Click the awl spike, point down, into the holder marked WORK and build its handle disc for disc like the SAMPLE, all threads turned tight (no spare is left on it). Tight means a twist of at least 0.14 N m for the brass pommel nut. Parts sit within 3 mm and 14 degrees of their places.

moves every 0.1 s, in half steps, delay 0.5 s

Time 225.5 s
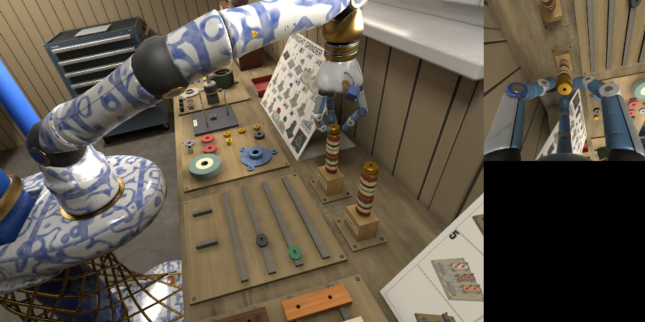C537 R540584385500600500411500545032t500476646i521512646m479512646e462534366

R500498500
Rt500502500i498499500m502499500
R500500500t500505500i497498500m504498500
R500502500i497498500
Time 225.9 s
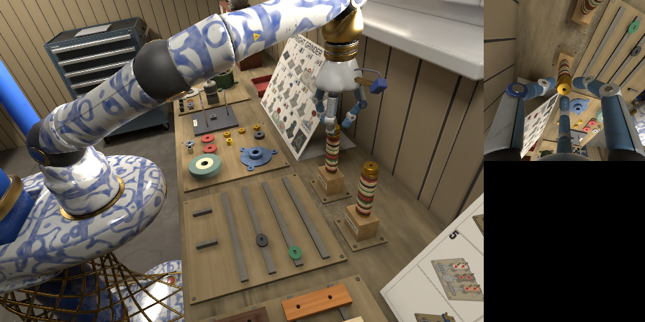C537 R540584385500600500400500497032t500476646i521512646m479512646e463536365

Rt500505500i496498500m504497500
Rt500501500i499499500m501499500
Rt500505498i494496497m507496497
R500500498500504500500t500506497i492495496m509495495
R500500498500522500500t500505497i494497497m507496496
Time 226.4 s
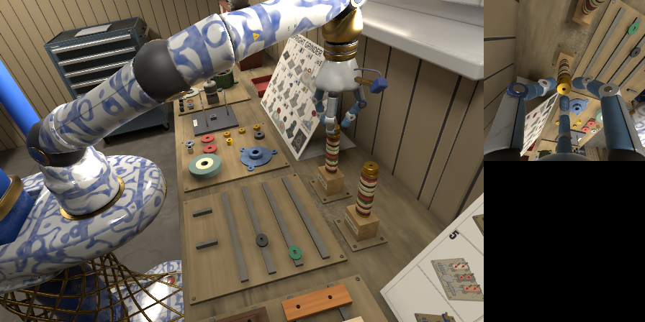C537 R540584385500600500400500497029t500478646i520511646m480512646e463535365

R500500500500548500500t500506497i494497497m508495496
R500500500500578500500t500507497i493497496m509493495
R500500500500598500500t500508497i491496496m510492495
R500500500500608500500t500508497i489495495m511490494
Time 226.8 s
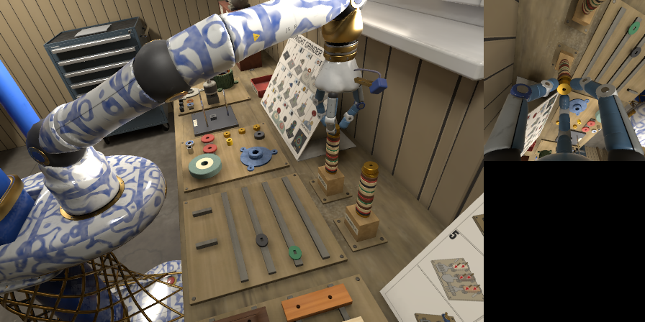C537 R540584385500600500400500497023t500481647i517509646m483510647e463535365

R500498500498612500500t500509496i487494494m513489493e499498504
R500500500498612501500t500510495i486494493m513489492
R500500498500610502500
R500500498500610500500
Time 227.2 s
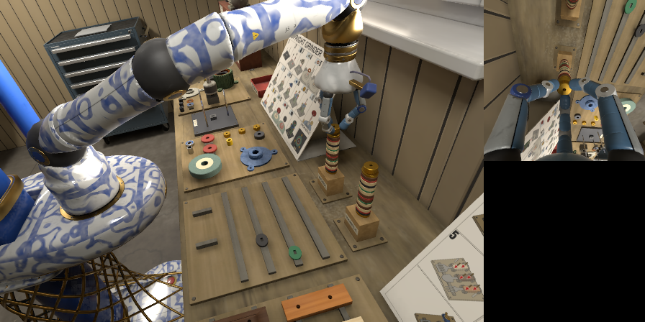C537 R540584385500600500405500532020t500482645i516508645m484511646e462535365

R500500498500612500500
R500500498500612500500
R500500498500612502500
R500502498500610502500e501498504
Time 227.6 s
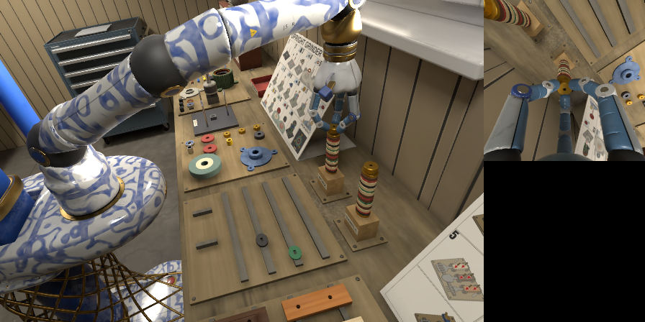C537 R540584385500600499460501592019t500483645i515508645m485510646e462534367

R500502498498610500500
R500502498498610500500
R500500498500612502500
R500502498500612502500
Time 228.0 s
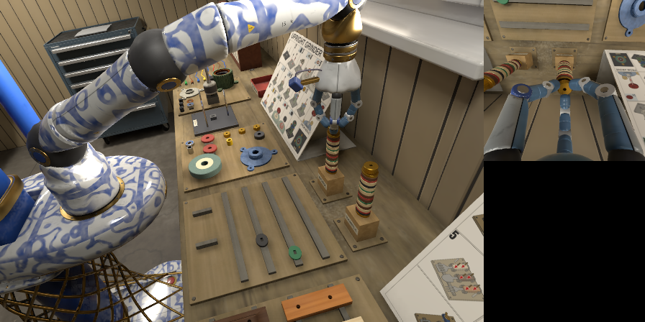C537 R540584385500600500541500591019t500483645i515508645m485510645e461532368

R500502498498610500500i485496493m511489493e497498503
R500502498498610500500
R500502498500612500500
R500502498500612500500
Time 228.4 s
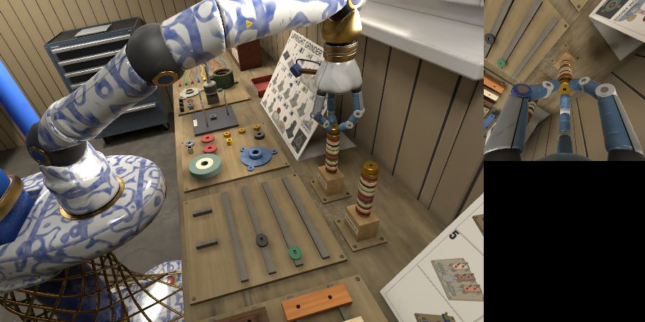C537 R540584385500600500595500531019t500483645i516508645m485510645e461530370

R499502498500610502500
R499502498500610502500
R500502498498612501500
R499502498498612500500e498492501
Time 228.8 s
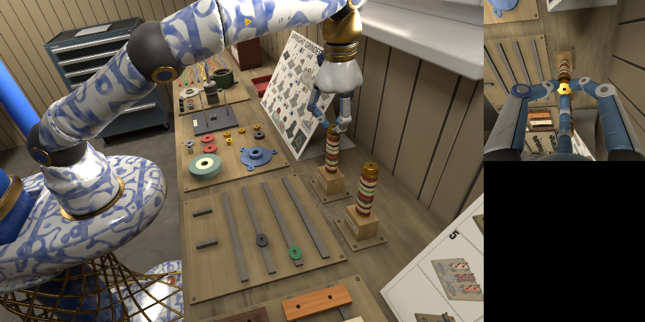C537 R540584385500600500586500449019t500483645i515508645m485509645e461530372

R499502498498610500500
R499502498500610500500
R500502500500608502500i488496494m512491493
R500502500500588502500
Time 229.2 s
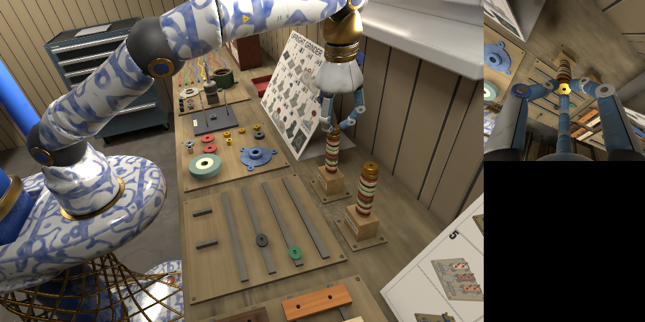C537 R540584385500600501520501402019t500482645i515508645m485509645e460528374

R500502500500564500500
R500502500500534500500
hold
hold
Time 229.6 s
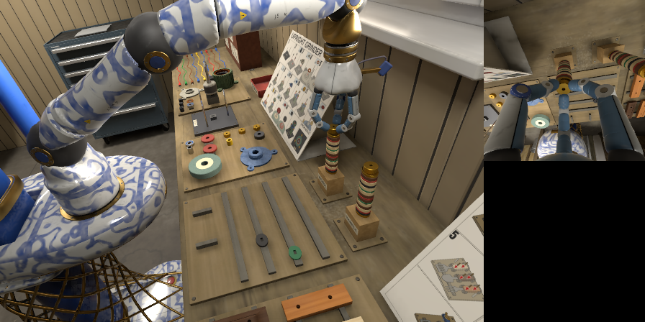C537 R540584385501600500440501420019t500482645i514508644m484508645e459527375

Rt500508496i492496496m510493495
R500500500500496500500t500503499i497499499m504498499
R500500500500476500500t500499500i501500500m499500500
R500500500500450500500t500499500i501501500m499500500
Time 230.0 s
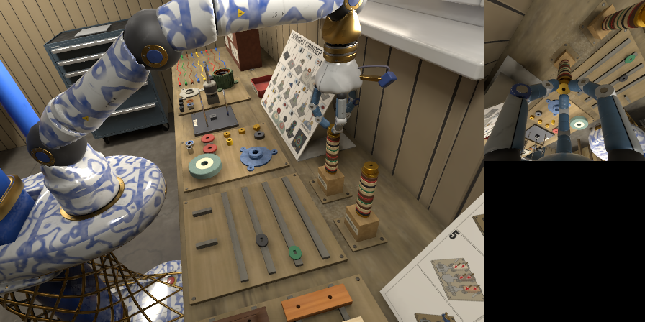C537 R540584385501600501409501458018t500482645i514508644m484508645e459526377

R500500500500422500500t500498500i502501500m499501500
R500500500500400500500t500498500i502501500m499501500
R500500500500392500500e502506484
R500500498502390499500m499501500
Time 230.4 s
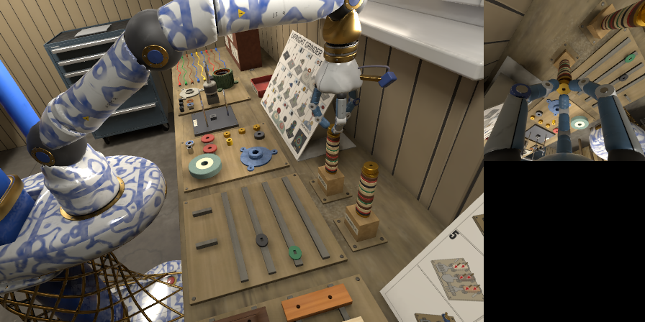C537 R540584385500600501410501456020t500482646i514509645m483509646e459526377

R500498498502390499500t500499500i501500500
R500498500500390500500t500499500i502501501m499501500
R500500502500390500500t500499500m499501500
R500500500502390500500i502501501m499501500
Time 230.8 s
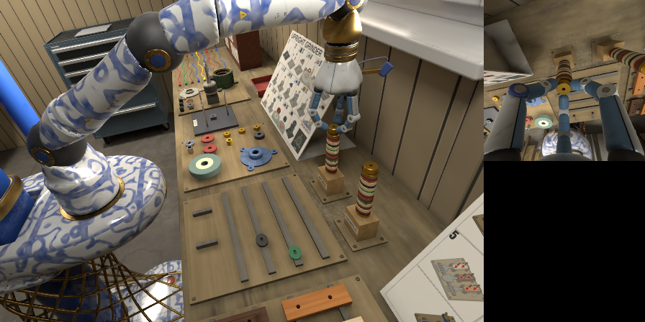C537 R540584385500600500454500411024t500479646i516510645m482509646e460527376

R498500500502390500500t500499501i502501501
R498500500500388498500t500499501i502501501m499501501e501506486
R500500500500388498500i502501501
R500498500500390500500t500499500
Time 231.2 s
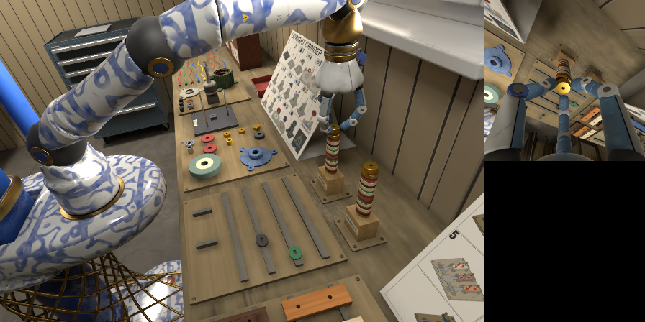C537 R540584385500600500535500406027t500478646i518511645m481510646e460528373

R500500500500390500500
R500500500502390500500m500501500
R500500500502388500500i501500500
R500500502500388500500
